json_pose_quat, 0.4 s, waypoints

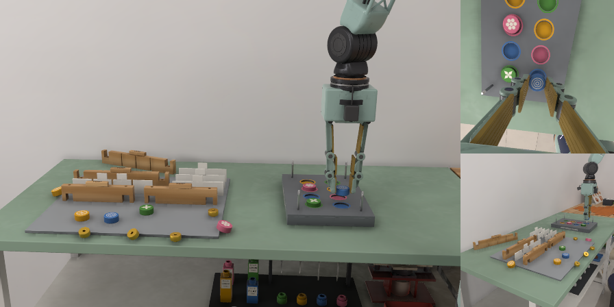R 485 -139 93, 0 0 -100, -80 -60 0, 35. Base. Camera -80 958 530, 62 -73 -29, -76 -65 0
{"arm": {"position": [0.485, -0.139, 0.093], "rotation": [0.000, -0.895, 0.447, 0.003], "gripper": 0.035}, "base": [0.000, 0.000, 0.000]}

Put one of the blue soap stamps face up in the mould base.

{"arm": {"position": [0.485, -0.139, 0.069], "rotation": [-0.001, -0.895, 0.447, 0.000], "gripper": 0.023}}
